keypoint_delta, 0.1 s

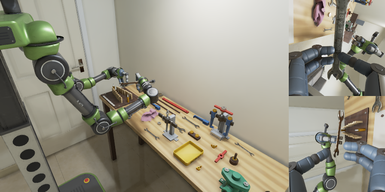R -59 548 1144, -36 36 86, 25 93 -28, 25, tips 0 -21 130, 12 20 130, -12 20 131. L -143 602 1247, 53 39 -75, 41 -89 -17, 7, tips 0 11 130, 12 -13 131, -12 -13 131. Base. Camera 1679, -1 50 87, 100 2 0

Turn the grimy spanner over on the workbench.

R510526548482429496452443506t500499500i500500501m500500500 L489493516514433499525424485t500488491i500510494m500511495
